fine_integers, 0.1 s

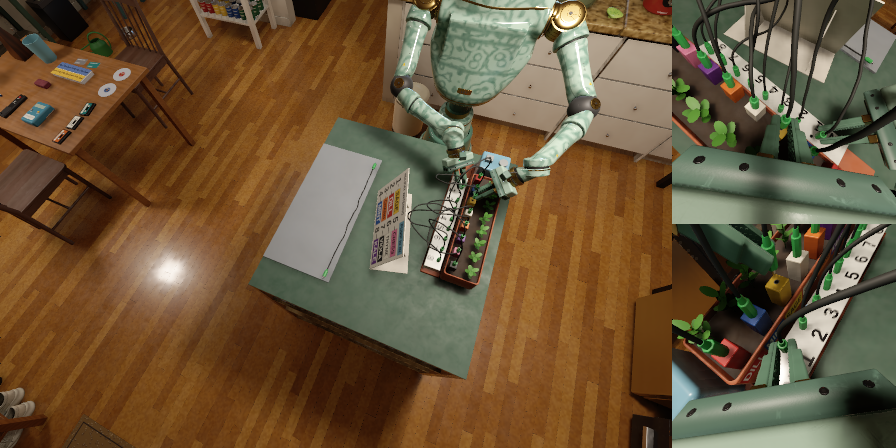R 543 104 963, 54 47 -70, 65 -76 -1, 12. L 615 163 1025, 33 -62 -71, -88 -48 0, 12. Base. Camera 1334 -26 2093, -36 -23 -90, -37 92 -9
54343,10423,96263,-25042,-9096,-10451,1220,61510,16348,102538,22266,-13225,9140,1211,0,0,0

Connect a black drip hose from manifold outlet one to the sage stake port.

54347,10420,96266,-25042,-9098,-10454,45,61519,16263,102053,22267,-13222,9147,5,1,-1,0
